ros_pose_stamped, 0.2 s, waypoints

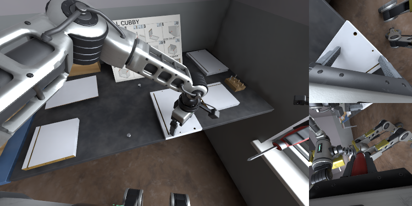R 279 -341 953, -39 85 -35, 19 -29 -94, 27. L 384 -83 830, 0 0 -100, -78 63 0, 109. Base. Head 5 50. Camera 114 7 1277, 64 5 -77, 9 -100 0
right_pose: {position: {x: 0.2785, y: -0.3409, z: 0.9528}, orientation: {x: -0.796, y: -0.196, z: 0.107, w: 0.562}}
right_gripper: {position: 0.0267}
left_pose: {position: {x: 0.3840, y: -0.0826, z: 0.8299}, orientation: {x: -0.430, y: 0.903, z: 0.001, w: 0.003}}
left_gripper: {position: 0.1092}
base: {forward: 0.0000, left: 0.0000, turn_left: 0.000}
head: {pan: 0.085, tilt: 0.881}

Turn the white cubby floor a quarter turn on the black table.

right_pose: {position: {x: 0.2801, y: -0.3415, z: 0.9524}, orientation: {x: -0.796, y: -0.195, z: 0.107, w: 0.563}}
right_gripper: {position: 0.0167}
left_pose: {position: {x: 0.3813, y: -0.0848, z: 0.8139}, orientation: {x: -0.446, y: 0.895, z: 0.003, w: -0.001}}
left_gripper: {position: 0.1100}
base: {forward: 0.0001, left: 0.0000, turn_left: 0.000}
